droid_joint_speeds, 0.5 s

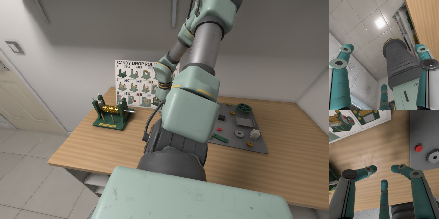R joints 19 130 -75 118 -74 39 15, 128 -599 107, 0 0 -100, -70 71 0, 39, tips 0 -28 146, 24 14 147, -24 14 147. L joints 129 10 -94 75 -99 129 -69, 452 11 433, 0 0 -100, 0 -100 0, 142, tips 0 82 147, 71 -41 147, -71 -41 147. Torso joints 401. Base. Head -80 42. Camera 38 -85 582, 13 -73 -67, -98 -18 0

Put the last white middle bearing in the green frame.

[-0.01, -0.01, -0.01, 0.00, -0.01, -0.02, 0.02, 0.72, 0.000, 0.000, 0.000, 0.000, 0.000, 0.000, 0.000, 0.000, 0.000, 0.00, 0.00, 0.00, 0.01, 0.00, 0.00, 0.00, 0.00, 0.000, 0.000, 0.000, 0.000, 0.000, 0.000, 0.000, 0.000, 0.000, 0.000, 0.000, 0.000, 0.000, 0.00, 0.00]
